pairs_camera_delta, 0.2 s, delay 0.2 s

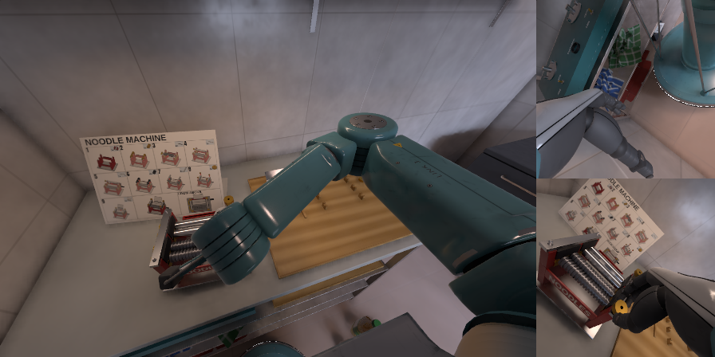R -84 146 410, 0 73 69, -27 -66 70, 19, tips 15 29 124, 24 64 126, 7 62 125. L -307 700 352, -14 95 29, 6 30 -95, 96, tips 15 12 123, 21 -106 124, 4 -106 125. Base. Head -17 43. Camera 1360, 0 -73 -69

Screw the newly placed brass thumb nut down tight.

R: position x=-1 y=+1 z=-1 rotation rx=+0.0 ry=-0.1 rz=-0.2 grip=+3 thumb thumb_x=+0 thumb_y=-1 thumb_z=+0 index index_x=+1 index_y=+1 index_z=+0 middle middle_x=+0 middle_y=+1 middle_z=+0 | L: position x=+0 y=+0 z=+0 thumb thumb_x=+0 thumb_y=+0 thumb_z=+0 | base forward=+0 left=+0 turn_left=+0.0
